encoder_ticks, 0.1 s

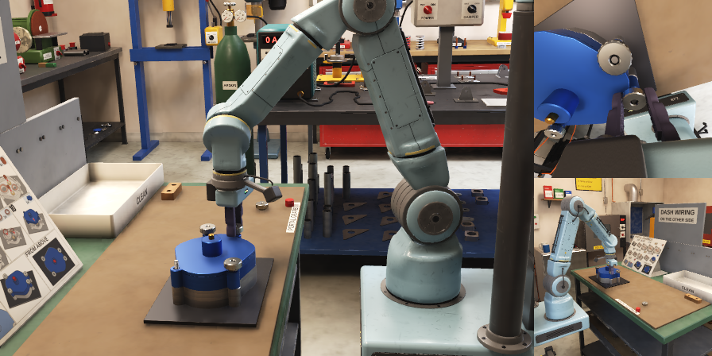R joints -11 13 2 124 -14 49 11, 429 82 101, 1 0 -100, -17 -98 0, 27. Torso joints 468. Base. Camera 203 1221 563, 13 -95 -30, -99 -13 -3
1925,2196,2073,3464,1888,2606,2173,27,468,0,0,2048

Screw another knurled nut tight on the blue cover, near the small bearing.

1882,2199,2016,3459,1911,2608,2451,0,468,0,0,2048
